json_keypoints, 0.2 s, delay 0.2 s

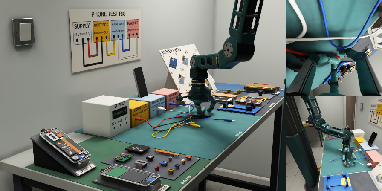R 376 -237 10, 9 -57 -81, 12 -80 58, 17, tips 0 3 132, 21 12 152, -20 12 153. Base. Camera -382 1264 454, 57 -79 -22, -81 -59 -1
{"arm": {"points": [364.7, -168.6, 107.8, 373.4, -222.6, -0.6, 378.0, -252.2, 20.8], "thumb": [0.0, 3.2, 132.5], "index": [20.6, 11.9, 152.3], "middle": [-20.0, 11.5, 152.5]}, "base": [0.0, 0.0, 0.000]}

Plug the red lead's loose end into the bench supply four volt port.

{"arm": {"points": [364.1, -167.0, 105.8, 372.2, -218.1, -4.7, 377.7, -253.6, 21.0], "thumb": [0.0, 15.8, 121.0], "index": [20.9, 12.2, 152.4], "middle": [-20.4, 11.0, 152.5]}}
